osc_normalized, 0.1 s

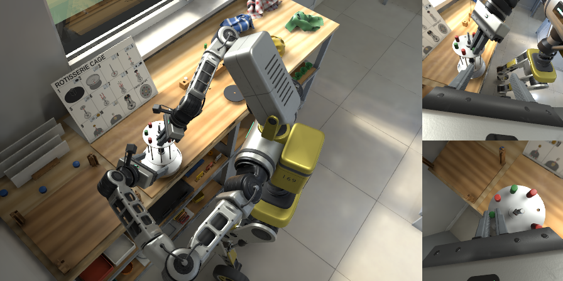R 404 108 241, 42 30 -86, 58 -82 -1, 12. L 352 237 312, -10 -81 -57, -99 13 0, 80. Base. Camera -8 722 1276, 19 -55 -81, -91 -42 7

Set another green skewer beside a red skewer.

[0.000, 0.000, -0.015, 0.000, 0.000, 0.000, 0.99, 0.000, 0.000, 0.000, 0.000, 0.000, 0.000, -0.45, 0.000, 0.000, 0.000]
